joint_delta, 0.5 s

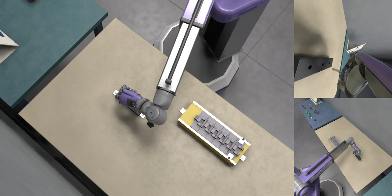R joints -40 78 251 -58 -104 49, 636 273 78, -33 -72 -61, 89 -46 7, 0, tips 17 37 104, 19 56 103, 7 34 82, -8 30 74, -18 32 66. Torso joints 699. Base. Camera 802 751 1426, -16 -29 -95, -88 47 1

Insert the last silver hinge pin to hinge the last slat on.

R411528435613500811500t500501499i500498499m500500500r500500499l501500501 B500500500
